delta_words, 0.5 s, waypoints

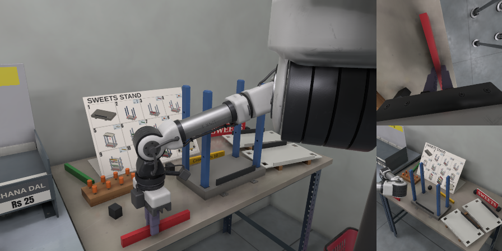R -84 438 538, 0 100 0, 56 0 -83, 11. Base. Camera 457, 0 31 95, 100 -1 0

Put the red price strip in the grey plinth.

R right 15 up 188 away 19 ccw 30 close 11 B500500500
